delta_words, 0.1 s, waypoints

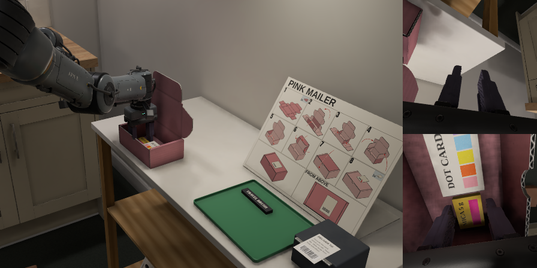R -174 709 1327, 0 100 0, -81 0 -59, 50. L -331 609 1395, 32 79 52, -86 0 51, 28. Base. Camera 726, 1 46 89, 100 -3 0

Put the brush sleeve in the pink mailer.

R right 1 up 78 near 9 tipaway 0 L right 0 tipaway 0 B500500500
